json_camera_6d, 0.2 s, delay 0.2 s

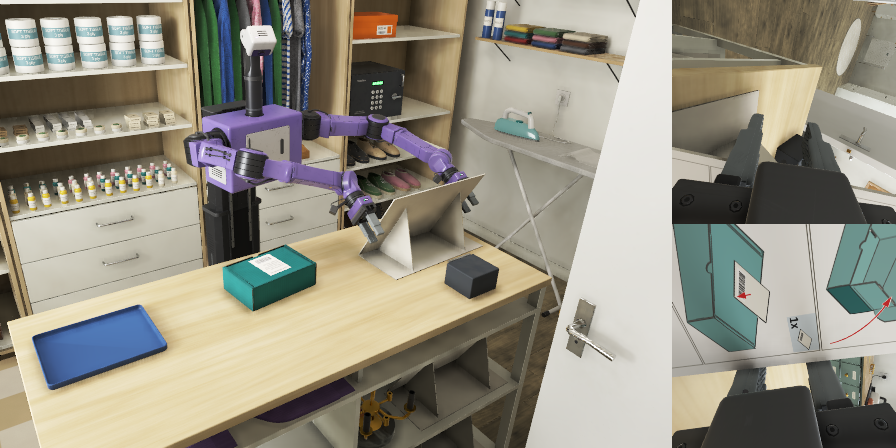R 127 36 1770, 45 82 -34, 37 -52 -77, 40. L 488 -66 2017, 46 82 -33, 37 -52 -77, 40. Base. Camera 923, 4 -90 -44
{"right": {"position": [0.127, 0.036, 1.770], "rotation": [0.813, -0.224, 0.537, 0.366, -0.522, -0.771], "gripper": 0.040}, "left": {"position": [0.488, -0.066, 2.017], "rotation": [0.807, -0.230, 0.544, 0.371, -0.520, -0.769], "gripper": 0.040}, "base": [0.000, 0.000, 0.000]}

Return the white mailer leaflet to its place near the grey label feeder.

{"right": {"position": [0.104, 0.031, 1.764], "rotation": [0.812, -0.231, 0.536, 0.362, -0.521, -0.773], "gripper": 0.040}, "left": {"position": [0.497, -0.080, 2.029], "rotation": [0.811, -0.229, 0.538, 0.368, -0.515, -0.774], "gripper": 0.040}, "base": [0.000, 0.000, 0.000]}
